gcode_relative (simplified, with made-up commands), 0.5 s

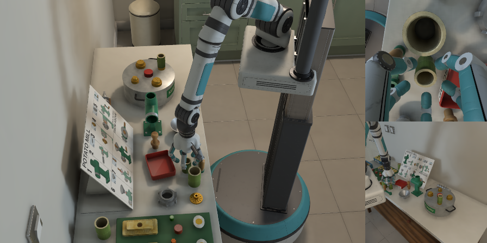R 326 407 70, 0 0 -100, 94 -33 0, 53, tips 0 -35 146, 33 -11 146, 20 28 146, -20 28 146, -33 -11 146. Base. Camera 154 1493 1380, 12 -70 -71, -98 -18 1

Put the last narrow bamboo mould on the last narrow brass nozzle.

G91 G1 X0.0 Y-0.3 Z-19.0 A0.0 B0.0 C0.0 S47.3
M100 (thumb) 0.0 1.1 0.1
M100 (index) -0.5 0.2 0.1
M100 (middle) -0.6 -0.6 0.4
M100 (ring) 0.3 -1.2 0.1
M100 (little) 0.6 0.2 0.1
